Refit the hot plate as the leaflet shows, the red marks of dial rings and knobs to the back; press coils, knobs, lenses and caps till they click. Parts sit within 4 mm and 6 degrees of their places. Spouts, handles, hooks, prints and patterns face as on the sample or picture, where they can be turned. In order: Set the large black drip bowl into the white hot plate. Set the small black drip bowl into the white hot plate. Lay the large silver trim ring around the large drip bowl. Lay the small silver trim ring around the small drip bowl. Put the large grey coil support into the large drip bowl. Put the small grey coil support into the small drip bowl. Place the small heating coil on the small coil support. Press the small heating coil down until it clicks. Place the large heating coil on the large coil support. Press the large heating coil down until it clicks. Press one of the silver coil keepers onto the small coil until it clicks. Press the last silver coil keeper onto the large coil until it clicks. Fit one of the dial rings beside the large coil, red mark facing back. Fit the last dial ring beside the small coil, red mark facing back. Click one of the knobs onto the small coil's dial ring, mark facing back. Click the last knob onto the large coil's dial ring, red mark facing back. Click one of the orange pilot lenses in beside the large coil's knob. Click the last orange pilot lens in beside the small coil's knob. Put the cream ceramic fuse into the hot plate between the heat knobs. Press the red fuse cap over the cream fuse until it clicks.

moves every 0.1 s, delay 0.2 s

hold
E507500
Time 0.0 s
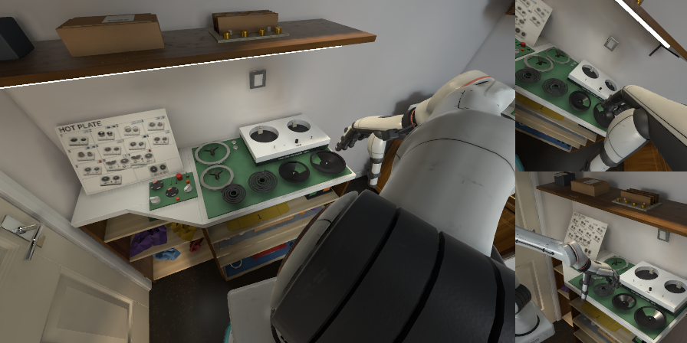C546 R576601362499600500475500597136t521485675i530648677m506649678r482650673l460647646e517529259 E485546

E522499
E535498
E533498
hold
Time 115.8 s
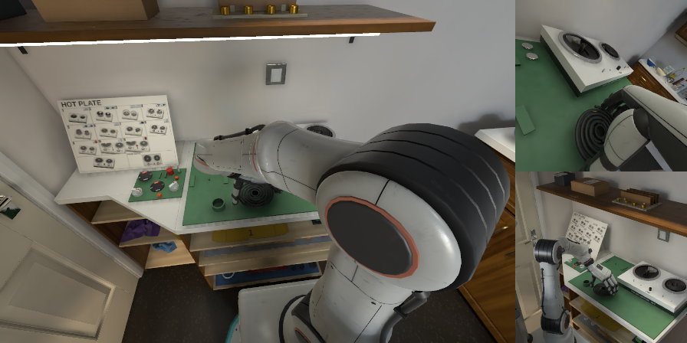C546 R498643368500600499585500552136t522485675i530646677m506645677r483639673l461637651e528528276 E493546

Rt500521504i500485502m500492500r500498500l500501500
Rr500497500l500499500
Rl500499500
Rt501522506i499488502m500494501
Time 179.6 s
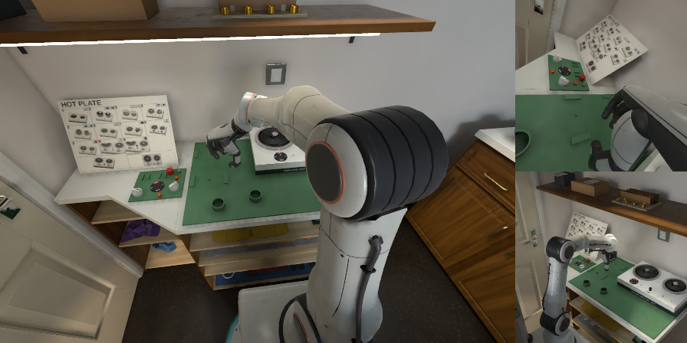C546 R464631396499600499420500560034t522528661i522605663m509562605r486557593l470555585e527531290 E493546

R448506488
R448507489
R448506489501501501500
R448506489
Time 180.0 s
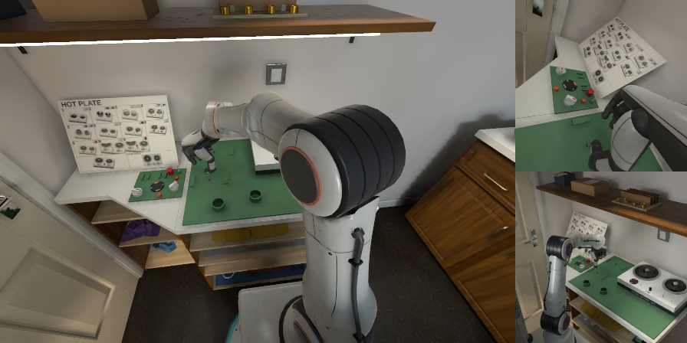C546 R442635391500600499421500562034t522528661i522605663m509562605r486557593l470555585e520533292 E493546

R448506489500501501500
R448507489500501500500
R451507489
R458511490501501501500
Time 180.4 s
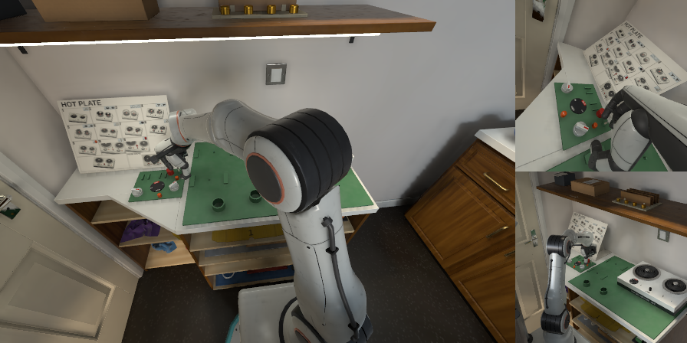C546 R419638387500600499422501563034t522528661i522605663m509562605r486557593l470555585e510537297 E493546

R469515493
R484516496
R495514498
R501508500
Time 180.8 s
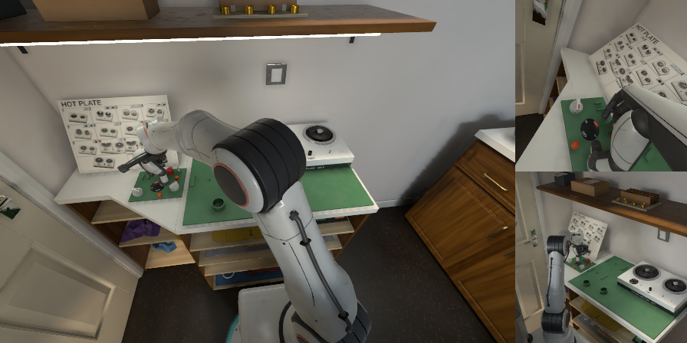C546 R402642383501600499423502564034t522528661i522605663m509562605r486557593l470555585e500542300 E493546

hold
hold
hold
hold
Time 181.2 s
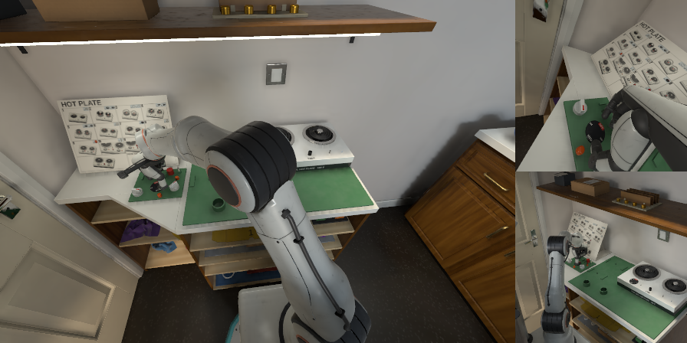C546 R399647383500600499423501564034t522528661i522605663m509562605r486557593l470555585e498544301 E493546

R501499499
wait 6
R501502499
R502506499
R502508499
R502506500t501503495i501497495
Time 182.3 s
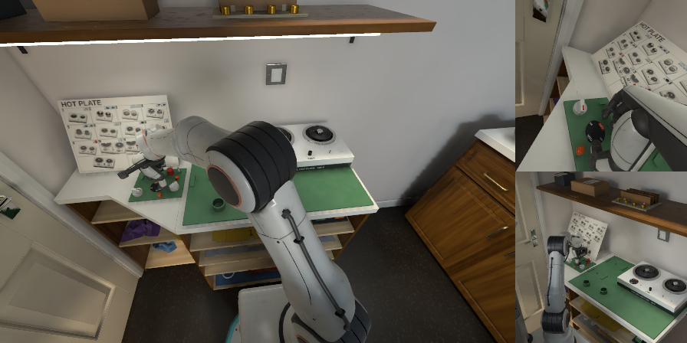C546 R399648383500600499423501564034t522528661i522605663m509562605r486557593l470555585e498544301 E493546

R501505499t501505493i501495493
R501505499i501495495
R501503499t500502499i500501500
Ri500498499m500500499l500500499
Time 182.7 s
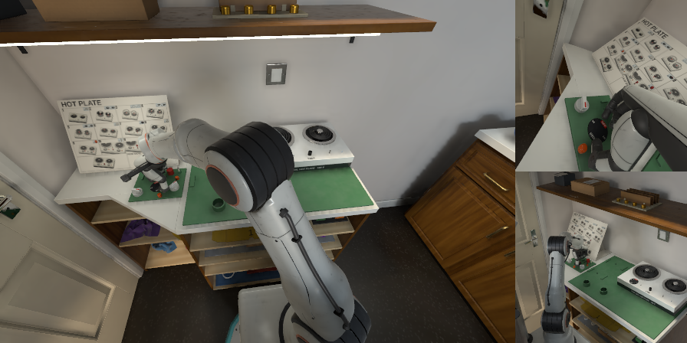C546 R399651383500600499423501564029t523531657i523602658m509562605r486557593l470555585e497544302 E493546

Rt500504500i501495498m500500495r500500496l501500496
Rt500507499i501491497
Rt501508497i501492497m500500495r500500496l501501496
Rt501505498m500500496r500500496l501501496
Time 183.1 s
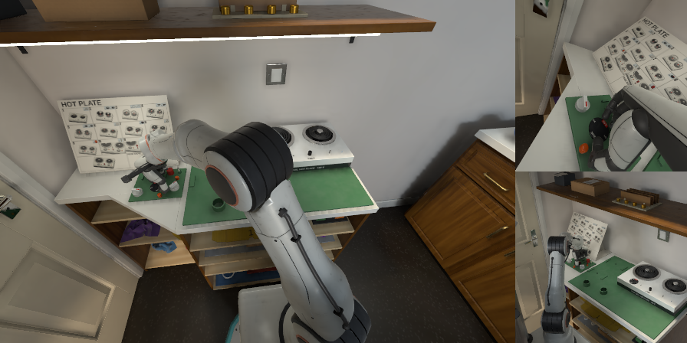C546 R399652383500600499423501564026t523534655i524599656m509562604r486557592l470555583e497544302 E493546

R501499499501500500500t501506498i501494499m500500496r500501496
Rt501505499m501500496r500501496l500501497
Rt500497502i499504503m500500508r500500507l500499507
Rm500500509
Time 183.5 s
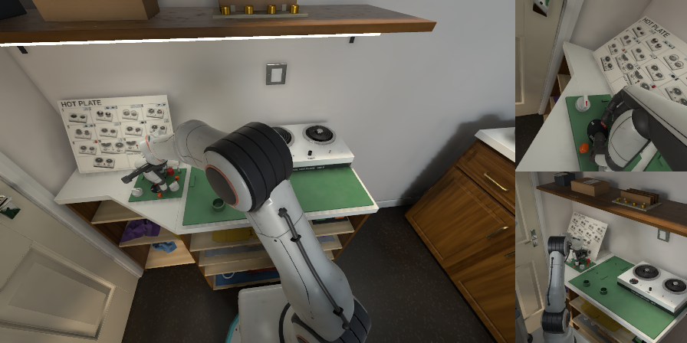C546 R399652383500600500423500564013t524542653i525591653m509562597r486557587l470556578e497544302 E493546

Rl500499506
hold
R501499499m500500501
hold
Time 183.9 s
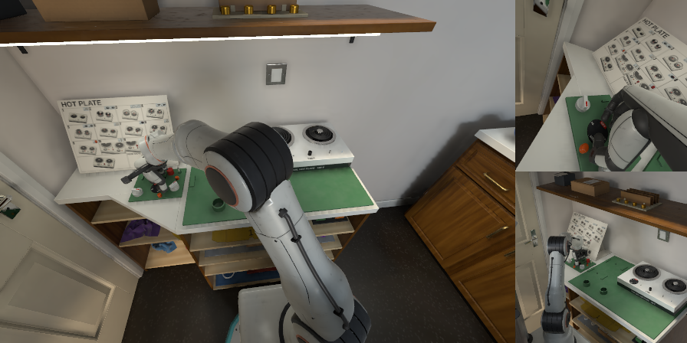C546 R399652383500600500423500564017t524540654i524594656m509562604r486557593l470555584e497544302 E493546

hold
Rt500499500
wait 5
R501495499t499494500i499506500
R501492499t497491505i498510505
R502493498501498501500
R504497496501496502500i499504504
